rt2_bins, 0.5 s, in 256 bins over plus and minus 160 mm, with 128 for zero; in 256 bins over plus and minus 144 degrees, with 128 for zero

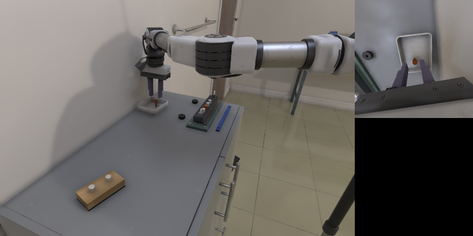R 872 19 66, 0 0 -100, 98 20 0, 30. Base. Camera 322 676 419, 49 -73 -48, -82 -57 3

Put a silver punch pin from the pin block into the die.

0 88 212 146 128 128 128 185 128 128 128
